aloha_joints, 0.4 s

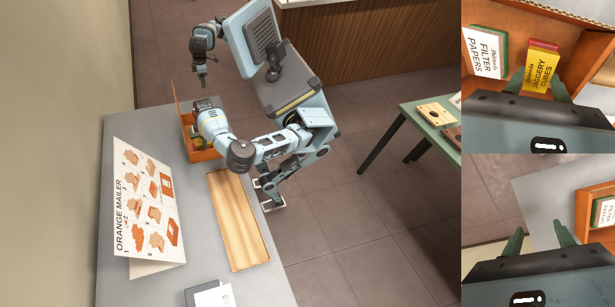R joints 153 59 -98 120 113 -98 62, 419 -265 163, -1 1 -100, 0 100 1, 60. L joints 136 23 -96 105 97 -86 81, 483 58 66, 8 1 -100, 0 100 1, 51. Torso joints 322. Base. Camera 561 852 1000, -16 -58 -80, -97 26 1
[2.369, 0.401, -1.678, 1.827, 1.694, -1.495, 1.411, 0.47, 2.665, 1.021, -1.703, 2.089, 1.976, -1.709, 1.081, 0.54, 0.322, 0.000, 0.000, 0.000]

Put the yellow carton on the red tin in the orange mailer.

[2.343, 0.405, -1.692, 1.838, 1.663, -1.476, 1.418, 0.44, 2.665, 1.022, -1.703, 2.090, 1.976, -1.708, 1.082, 0.54, 0.322, 0.000, 0.000, 0.000]
